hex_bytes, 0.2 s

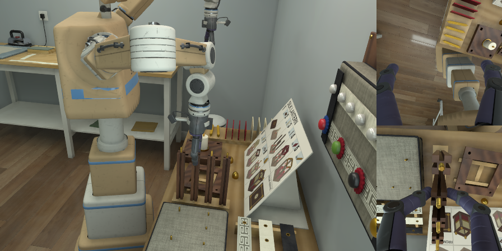R 40 483 781, -1 100 0, 17 0 99, 17, tips 0 -17 145, 0 16 146. L 101 288 1370, 0 100 0, 15 0 -99, 126, tips 0 75 146, 0 -74 147. Base. Camera 668, 1 43 90, 100 -3 0

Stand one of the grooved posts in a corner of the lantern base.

7FC7FD701800800800FE58008297ED8007C57E08038057FF800800800000800800800800800800800800800
